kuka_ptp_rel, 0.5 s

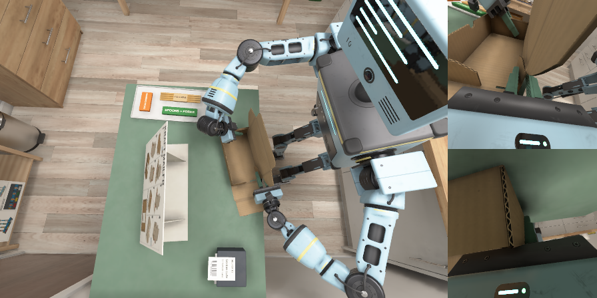R joints 114 9 -110 66 -50 100 49, 436 -63 878, -70 -5 -72, 7 -100 0, 9. L joints 100 70 -111 119 -12 28 -113, 379 148 884, 7 -95 -31, -100 -7 0, 16. Torso joints 415. Base. Camera 607 261 1770, -9 -27 -96, -99 15 5

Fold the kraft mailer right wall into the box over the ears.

R: GRIP(7.8)
L: PTP_REL {A1 -0.34, A2 2.59, A3 0.42, A4 -0.89, A5 -0.63, A6 3.02, A7 -0.46}
L: GRIP(34.2)
